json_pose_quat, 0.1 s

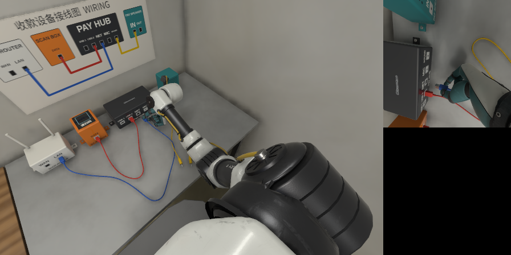R 575 -258 51, 55 70 -46, -8 -50 -86, 2, tips 17 35 124, 16 59 125, 6 44 67, -10 42 60, -22 41 54. Base. Head -43 52. Camera 55 -55 662, 44 -42 -79, -68 -74 1
{"arm": {"position": [0.575, -0.258, 0.051], "rotation": [0.467, -0.836, 0.177, -0.227], "gripper": 0.002, "thumb": [0.017, 0.035, 0.124], "index": [0.016, 0.059, 0.125], "middle": [0.006, 0.044, 0.067], "ring": [-0.010, 0.042, 0.060], "little": [-0.022, 0.041, 0.054]}, "base": [0.000, 0.000, 0.000], "head": [-0.745, 0.901]}

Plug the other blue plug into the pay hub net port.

{"arm": {"position": [0.585, -0.259, 0.046], "rotation": [0.565, -0.772, 0.211, -0.201], "gripper": 0.000, "thumb": [0.018, 0.044, 0.121], "index": [0.017, 0.050, 0.122], "middle": [0.006, 0.044, 0.065], "ring": [-0.010, 0.043, 0.058], "little": [-0.022, 0.041, 0.053]}}
